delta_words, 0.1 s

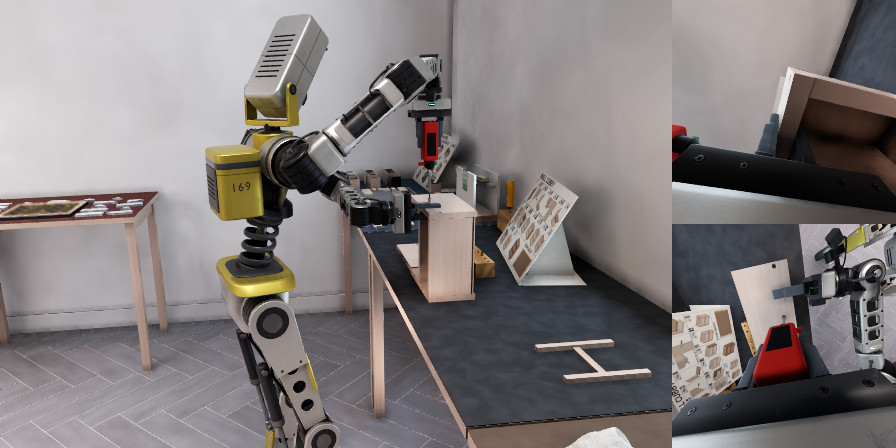R 253 211 1661, 1 100 -1, -99 0 -12, 42. L 263 388 1601, 100 -1 8, 1 100 -1, 16. Base. Camera 1432, -1 25 97, 100 3 0

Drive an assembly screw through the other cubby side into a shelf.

R right 2 down 12 away 1 tipaway 1 cw 2 close 10 L left 1 down 9 tipnear 1 tipleft 1 close 16 B500500500
